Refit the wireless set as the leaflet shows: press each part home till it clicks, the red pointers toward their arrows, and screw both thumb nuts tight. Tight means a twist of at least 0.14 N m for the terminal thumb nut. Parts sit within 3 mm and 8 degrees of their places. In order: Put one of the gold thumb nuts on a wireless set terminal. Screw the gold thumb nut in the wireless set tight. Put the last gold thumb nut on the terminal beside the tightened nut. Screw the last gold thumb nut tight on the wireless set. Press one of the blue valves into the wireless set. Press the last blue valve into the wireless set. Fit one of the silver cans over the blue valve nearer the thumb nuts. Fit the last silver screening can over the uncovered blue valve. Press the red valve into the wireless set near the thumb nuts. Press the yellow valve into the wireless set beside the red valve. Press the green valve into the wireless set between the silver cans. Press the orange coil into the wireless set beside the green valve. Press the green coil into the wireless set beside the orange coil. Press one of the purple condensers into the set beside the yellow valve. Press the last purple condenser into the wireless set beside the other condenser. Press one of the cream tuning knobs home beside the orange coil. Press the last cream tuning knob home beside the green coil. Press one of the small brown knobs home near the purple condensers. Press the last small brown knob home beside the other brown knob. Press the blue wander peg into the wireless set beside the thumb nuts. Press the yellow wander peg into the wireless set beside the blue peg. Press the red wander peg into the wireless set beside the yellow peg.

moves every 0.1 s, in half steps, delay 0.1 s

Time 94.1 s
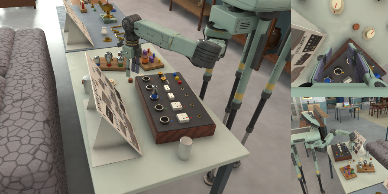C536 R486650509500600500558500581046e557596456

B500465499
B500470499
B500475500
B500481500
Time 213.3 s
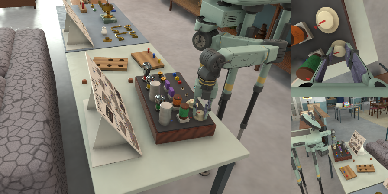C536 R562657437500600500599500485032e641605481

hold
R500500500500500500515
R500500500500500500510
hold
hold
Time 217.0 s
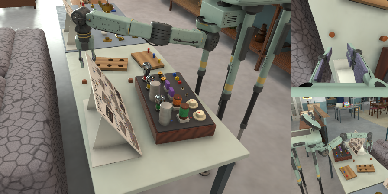C536 R428649518501600501598499518044e518596497

R459578522499498502500
R481560508499498502500
R494536498
R501516496
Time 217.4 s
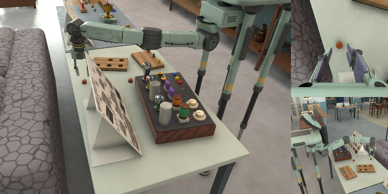C536 R421664522501600501598499520044e509605506

R501504498499500502500
hold
hold
hold
R500506500
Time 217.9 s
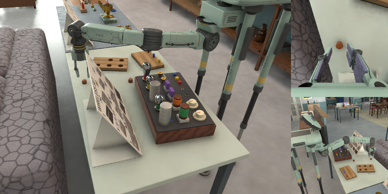C536 R421665522500600500598500520044e510606505

R498516499
R498536499
R500550500
R500546500
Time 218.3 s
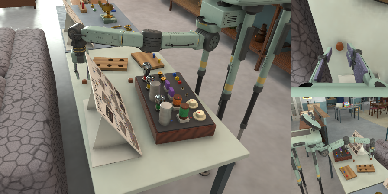C536 R421670522500600500598500520044e510608505

R500532500500500500470
hold
hold
R500500500
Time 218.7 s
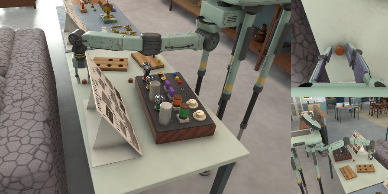C536 R421675522500600500598500519044e509611504

hold
hold
hold
hold
hold
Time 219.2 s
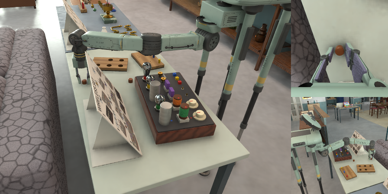C536 R421676522500600500598500520031e510611504

hold
hold
hold
hold
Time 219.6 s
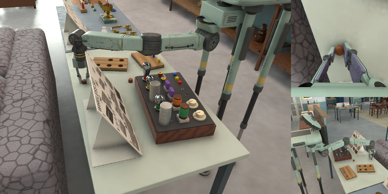C536 R421676522500600500598500520024e510611504

hold
R500490500
R500476500
R504454499
R513438497
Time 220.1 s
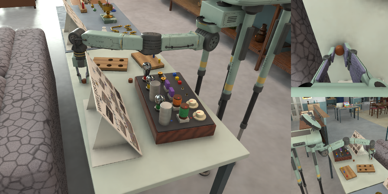C536 R421673522500600500598500520024e510610504

R540428490
R569422481
R598422472
R618420469
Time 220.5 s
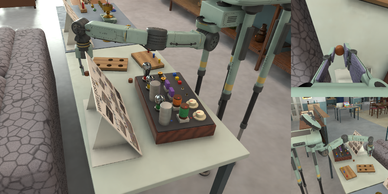C536 R429659520499600500598501520024e517601497

R626420469
R624422468
R626422469e604472442
R628424467e605484447
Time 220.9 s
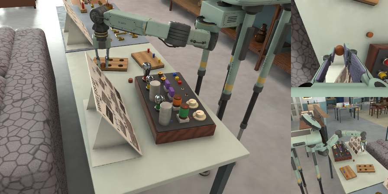C536 R457641513498600500598502520024e544588478

R627434465
R625452466
R625472466
R625488466
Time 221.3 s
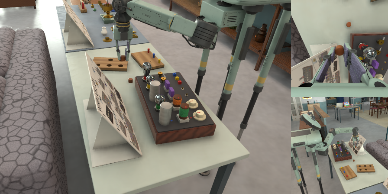C536 R480629507498600500598502520024e562585472

R627498467
R624504468e625514489
R626516469e632516500
R627528467e635530504
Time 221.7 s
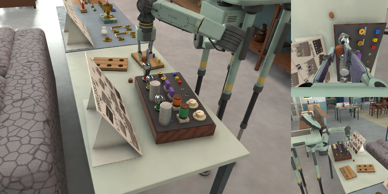C536 R509628499499600500598501520024e595588467

R627544467e634550510
R623560466e638554524
R623570466e648530551
R613570472e633526562
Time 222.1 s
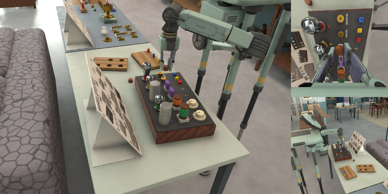C536 R532636493499600500598501520024e617596470

R586564479e600532551
R555556488e558542530
R525540492e526524513
R509526498e509512504
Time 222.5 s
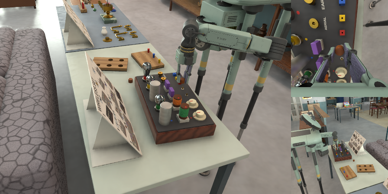C536 R551651488500600501598500519024e640604481

R502510501498500499500e500504500
hold
R498500499
hold
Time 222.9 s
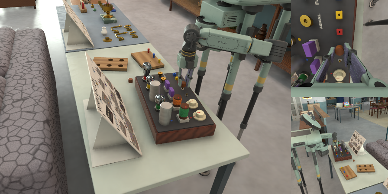C536 R552653488500600500598500519024e641605481

R500500500
hold
R500502500
R501504498
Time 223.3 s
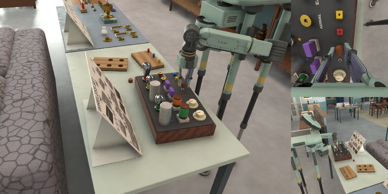C536 R551653488500600500598500519024e641605481

R501508498
R500510500
R500510500
R500510500
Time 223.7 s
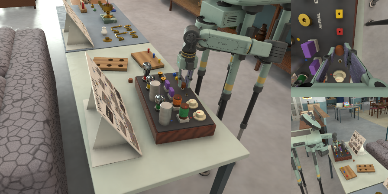C536 R551655488500600500598500519024e641606480

R500512500
R500512500
R500512500
R500510500
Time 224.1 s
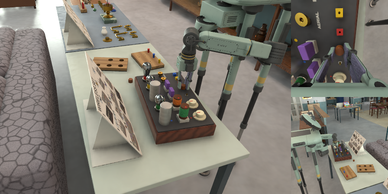C536 R551657488500600500598500519024e641607480

hold
R500502500
R500500500
R500498500
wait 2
R500498500500500500514
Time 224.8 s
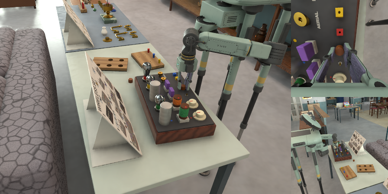C536 R551657488500600500598500519024e641607480

R500498500500500500510
hold
hold
R500498500500500500510
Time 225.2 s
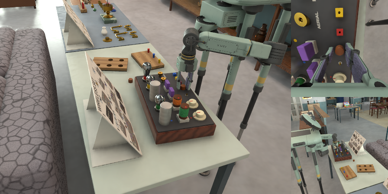C536 R551657488500600500598500519034e641607480

R500488500
R498472499
R495452503
R483434510
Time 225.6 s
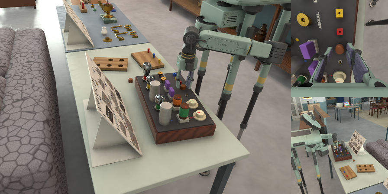C536 R551655488500600500598500519044e641606480

R458426524
R434422540
R409422555e394414472
R396428564e372426468
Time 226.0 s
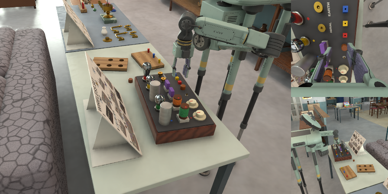C536 R544640492500600500598500519044e631595477

R394444565e355464460
R394462565502500501500e347494460
R394482565e358486481
R392498567e366476500
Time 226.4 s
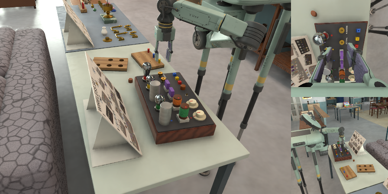C536 R519627507501600500598499519044e595584469

R394516565e364500499
R395538563e365518502
R399568562
R411590555e394538509
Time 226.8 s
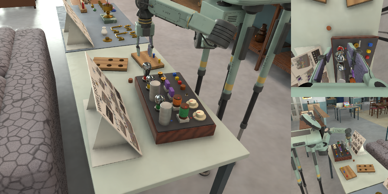C536 R497632521501600500598499519044e567585471

R436602539e416568499
R461606523e446570492
R483604510e474562489
R497594503e492544490
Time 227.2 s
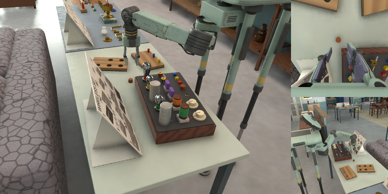C536 R485650528501600500598499520044e554595471

R502572501e498534491
R501542498
R501518498
hold
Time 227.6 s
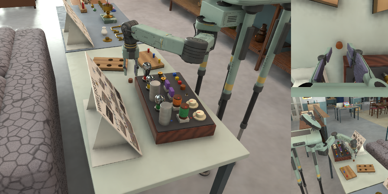C536 R485665528500600500598500519044e553602469

hold
hold
R500504500
R500510500
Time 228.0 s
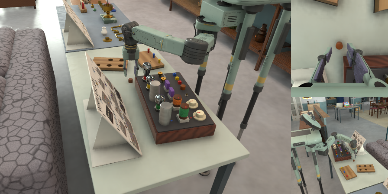C536 R485666528500600500598500519044e553602469

R498530499
R498544499
R499544502
R500532500500500500469
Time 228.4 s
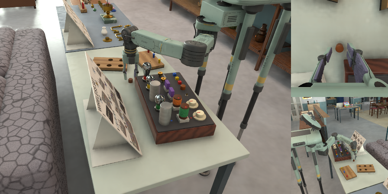C536 R485673528500600500598500519044e552606468

R500518500
hold
hold
hold
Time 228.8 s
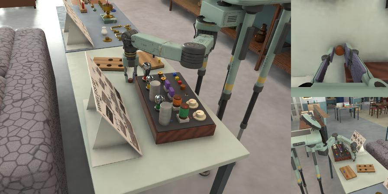C536 R485675528500600500598500519026e552607468

hold
hold
hold
hold
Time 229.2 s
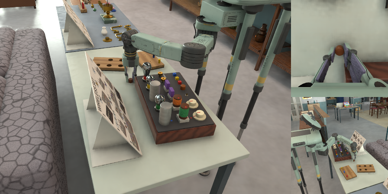C536 R485675528500600500598500519024e552607468

hold
R500480500
R500454500
R500422500
R500398500
